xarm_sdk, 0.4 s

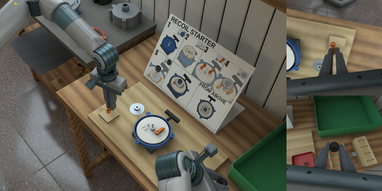R 676 -343 184, 63 -11 -77, -17 -99 0, 29. L 561 155 74, 0 0 -100, -51 86 0, 9. Base. Camera 265 -604 1089, 32 56 -76, 87 -50 0
right.set_servo_cartesian([676.3, -343.1, 184.1, -179.8, -39.5, -10.0])
right.set_gripper_position(192)
left.set_servo_cartesian([561.1, 155.3, 74.0, 179.9, 0.2, -149.4])
left.set_gripper_position(58)
base.move(0.0, 0.0, 0.0)

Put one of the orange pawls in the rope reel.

right.set_servo_cartesian([676.4, -343.0, 184.5, -179.8, -39.6, -10.1])
right.set_gripper_position(140)
left.set_servo_cartesian([573.8, 121.5, 120.4, 180.3, 0.2, -101.2])
left.set_gripper_position(0)
